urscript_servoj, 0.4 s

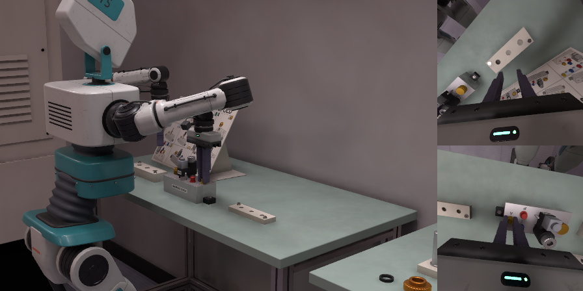R joints 114 45 -113 125 -79 76 74, 359 -168 896, 0 1 -100, -3 100 1, 14. L joints 95 45 -82 112 98 -100 -144, 413 180 956, 0 0 -100, 52 85 0, 38. Torso joints 311. Base. Camera -839 -1777 1462, 60 77 -22, 79 -62 0
servoj([1.9919, 0.7842, -1.9708, 2.1783, -1.3747, 1.3250, 1.2832]) # right
rq_move(226) # right
servoj([1.6665, 0.7812, -1.4227, 1.9471, 1.7145, -1.7475, -2.5090]) # left
rq_move(179) # left
set_torso([0.311])
set_base([0.000, 0.000, 0.0000])

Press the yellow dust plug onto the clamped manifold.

servoj([1.9977, 0.7814, -1.9676, 2.1789, -1.3748, 1.3316, 1.2873]) # right
rq_move(196) # right
servoj([1.6652, 0.7812, -1.4236, 1.9474, 1.7130, -1.7463, -2.5093]) # left
set_base([0.000, 0.000, 0.0001])
